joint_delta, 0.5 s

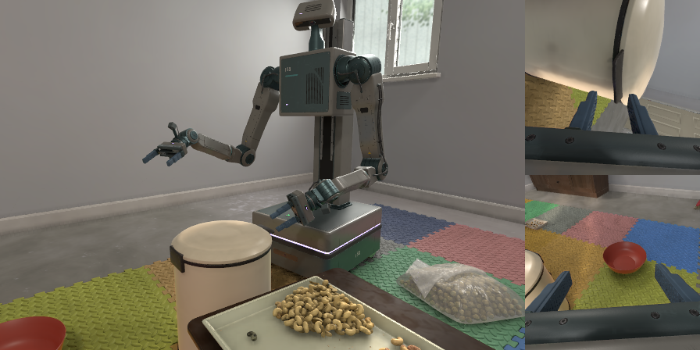R joints 11 17 100 38 -46 -22, 692 -285 555, 88 29 -38, 33 -94 3, 110. L joints -13 4 101 -131 33 39, 526 186 378, 82 -39 -42, 38 -18 91, 40. Torso joints 396. Camera 1281 846 725, -71 -68 -18, -69 72 0

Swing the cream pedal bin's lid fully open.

R500500499500500500500 L522494480494503500500
